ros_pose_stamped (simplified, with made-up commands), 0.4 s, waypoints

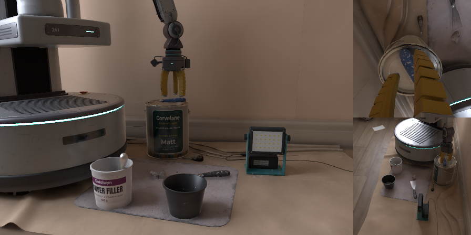R 257 406 252, 0 0 -100, 57 -82 0, 57. Camera 1031 -414 402, -66 72 -21, 73 68 -1
pose: {position: {x: 0.2574, y: 0.4058, z: 0.2517}, orientation: {x: 0.955, y: 0.296, z: 0.000, w: 0.001}}
gripper: {position: 0.0566}

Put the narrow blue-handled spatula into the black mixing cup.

pose: {position: {x: 0.2577, y: 0.4055, z: 0.2273}, orientation: {x: 0.955, y: 0.296, z: 0.000, w: -0.001}}
gripper: {position: 0.0557}
